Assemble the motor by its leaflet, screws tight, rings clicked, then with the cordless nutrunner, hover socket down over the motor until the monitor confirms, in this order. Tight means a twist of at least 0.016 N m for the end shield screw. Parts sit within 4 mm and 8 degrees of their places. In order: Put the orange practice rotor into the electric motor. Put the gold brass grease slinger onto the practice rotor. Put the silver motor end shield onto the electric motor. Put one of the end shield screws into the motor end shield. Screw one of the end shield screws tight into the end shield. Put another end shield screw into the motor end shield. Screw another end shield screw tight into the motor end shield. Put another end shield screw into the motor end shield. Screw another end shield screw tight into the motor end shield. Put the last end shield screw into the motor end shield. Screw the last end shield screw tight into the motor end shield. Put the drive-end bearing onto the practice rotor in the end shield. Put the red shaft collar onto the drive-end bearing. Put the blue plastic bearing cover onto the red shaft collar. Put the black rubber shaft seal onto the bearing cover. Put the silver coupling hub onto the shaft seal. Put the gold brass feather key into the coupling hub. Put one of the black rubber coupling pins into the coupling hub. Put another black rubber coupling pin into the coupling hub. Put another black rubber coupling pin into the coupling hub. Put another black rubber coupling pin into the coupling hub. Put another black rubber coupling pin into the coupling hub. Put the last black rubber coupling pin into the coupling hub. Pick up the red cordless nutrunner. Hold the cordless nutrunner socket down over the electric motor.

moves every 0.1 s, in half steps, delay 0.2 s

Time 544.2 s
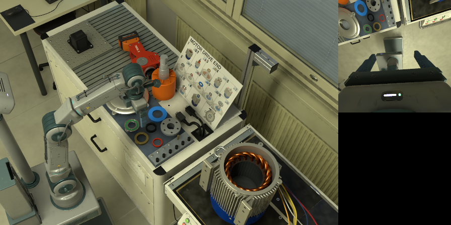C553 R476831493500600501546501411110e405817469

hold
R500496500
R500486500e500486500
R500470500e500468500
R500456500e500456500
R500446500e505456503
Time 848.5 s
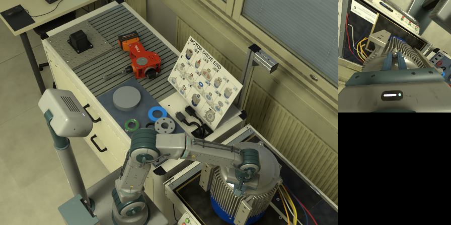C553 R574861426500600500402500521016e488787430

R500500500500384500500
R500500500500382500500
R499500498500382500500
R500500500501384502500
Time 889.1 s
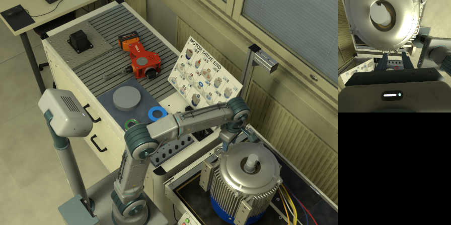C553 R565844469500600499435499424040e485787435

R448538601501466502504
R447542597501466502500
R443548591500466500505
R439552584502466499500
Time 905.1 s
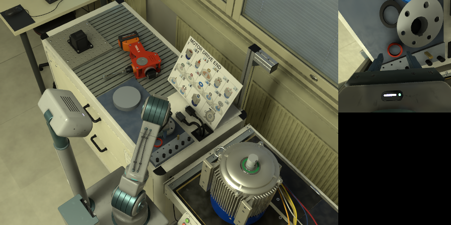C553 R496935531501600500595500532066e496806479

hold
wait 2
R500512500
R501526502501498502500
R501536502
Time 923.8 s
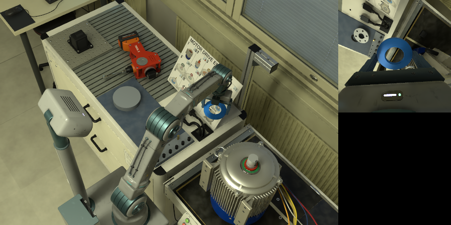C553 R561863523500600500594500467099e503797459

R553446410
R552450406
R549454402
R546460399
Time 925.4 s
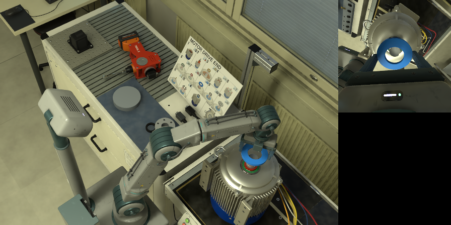C553 R589838454500600500594500467099e505792436

hold
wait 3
R500510500
R498518501
R498526501
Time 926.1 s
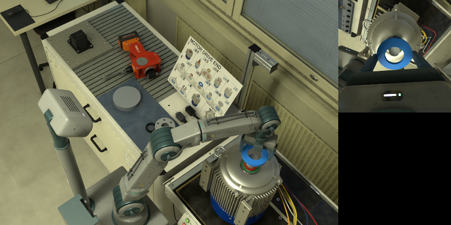C553 R589838454500600500594500467099e505792436

R500528500
R500532500
R500536500
R498544501
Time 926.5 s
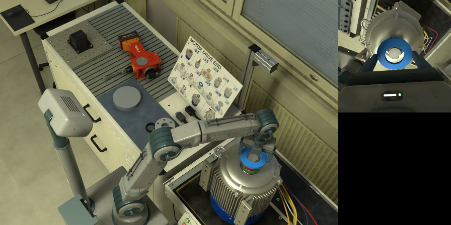C553 R589844454500600500594500467099e504792436

R498548501
R500546500
R500540500
R500526500
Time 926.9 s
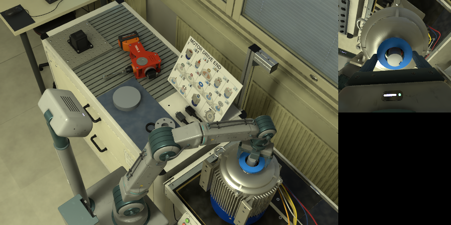C553 R589853454500600500594500467099e504792435

R500514500
hold
hold
hold
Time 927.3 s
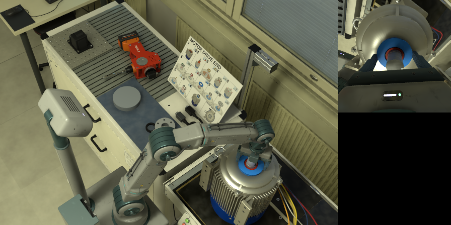C553 R589858454500600500594500467099e504792436

R500500500500500500511
hold
hold
hold
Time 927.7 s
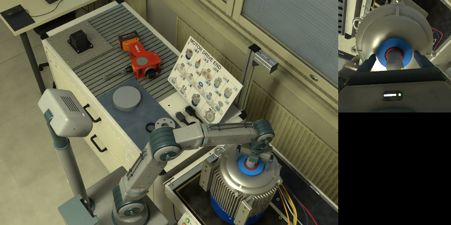C553 R589858454500600500594500467110e504792436

R500490500
R500474500
R500456500
R500442500
R495436514
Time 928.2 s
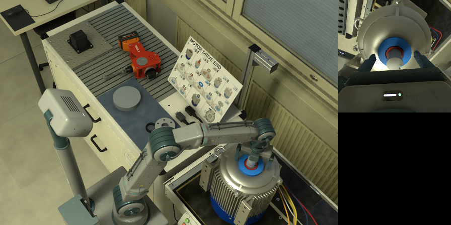C553 R589855454500600500594500467110e504792436

R489436536500502500500
R478450566500504500497
R468474591500508500500
R461500605500508500497
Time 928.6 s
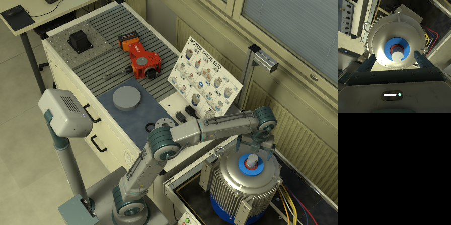C553 R588842459500600500594500466110e504792436

R456514609500508500500
R451524606500508500500
R446530603500508500500
R443534600500508500495
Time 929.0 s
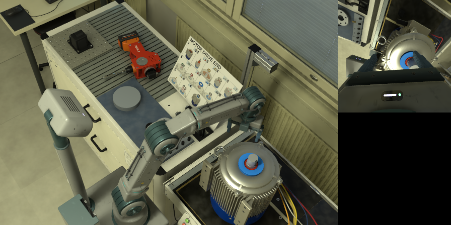C553 R579842480500600500592500460104e501792441

R441536596502510499500
R437542591502510501497
R436546585502508501500
R435552581500508500500
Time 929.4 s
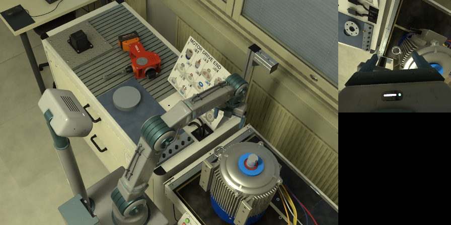C553 R567849501500600500589500454096e498792447

R432558578500510500500
R430564572500510500495
R430570566500508500500
R431576560502508499497
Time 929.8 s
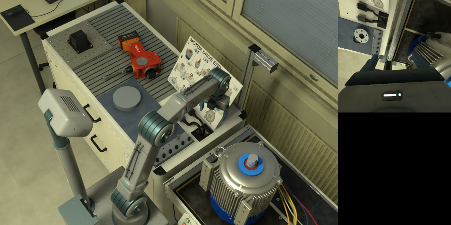C553 R553861517500600500586500448091e496792452

R432580555502508499500
R433580551500510500500
R432582549501510502500
R430582547502508501495
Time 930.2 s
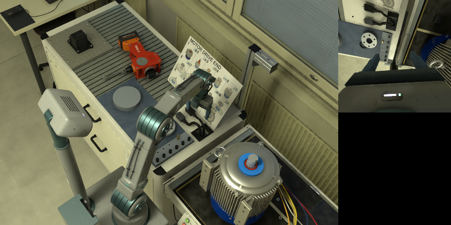C553 R539877529500600500582500443088e494794457

R427582544502508499500
R424580543500508500497
R424582541500508500500
R423580539500508500500
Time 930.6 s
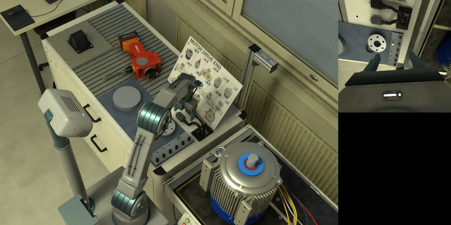C553 R524894539500600500578500438080e494797466

R422580535502510499500
R420578533502510499495
R417580532500508500500
R417580530500508500500
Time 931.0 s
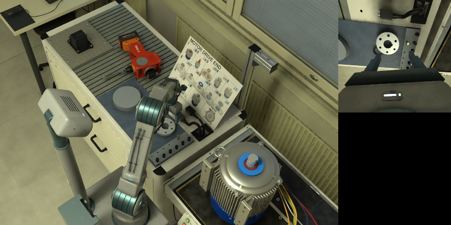C553 R508911547500600500574500433075e491802476

R418580526501508502500
R433572520502506501500
R457556511502504499500
R481538505500502500497
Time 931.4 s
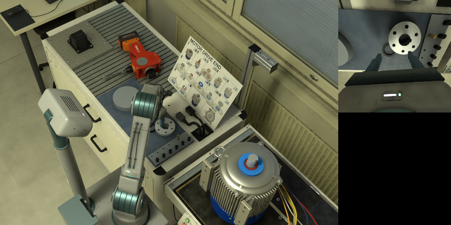C553 R491928553500600499570500428075e486809488

R494520500
R500508500
hold
R500500500
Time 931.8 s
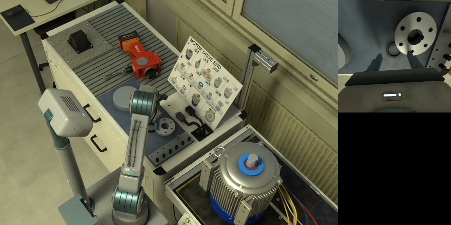C553 R488935554500600500569500427072e483814493

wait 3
R500512500
R498526499
R498536499
R498550501
